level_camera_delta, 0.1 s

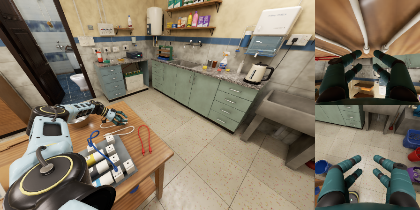R 595 257 72, 41 74 53, 79 0 -61, 26, tips 18 -21 131, 19 21 131, -19 21 131, -19 -20 131. L -246 532 575, 72 67 18, -24 0 97, 25, tips 19 21 131, 19 -21 131, -19 -20 131, -19 21 131. Base. Head 37 34. Camera 568, 0 57 82, 100 0 0

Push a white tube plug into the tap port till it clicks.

R500500500i500500500m500500500r500499500 L501511500500499501501t500500500i500500500r500500500 B500500500 E499500
